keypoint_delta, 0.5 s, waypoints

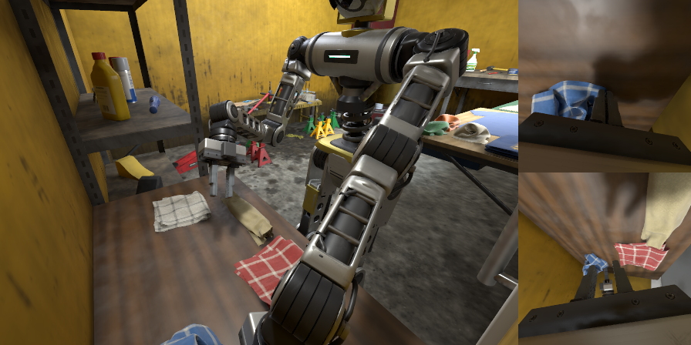R -96 312 499, 0 73 -68, 84 38 40, 29. L -25 431 144, -33 94 -8, 27 2 -96, 2. Base. Camera 1269, -1 46 89, 100 2 0

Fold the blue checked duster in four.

R499499504496497496504500499 L504446518489495491491497492 B500500500
